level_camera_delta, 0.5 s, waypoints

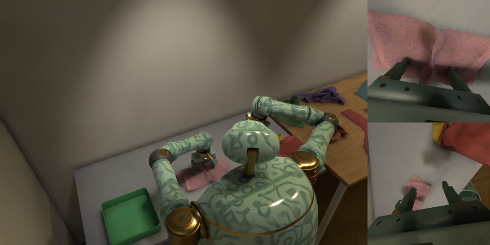R 268 941 990, -13 99 11, 84 17 -52, 66. L 40 1132 966, 0 100 0, -93 0 -37, 95. Base. Camera 1152, -4 64 77, 100 6 0

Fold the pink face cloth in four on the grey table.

R499499501 L500501500501500501511 B500500500
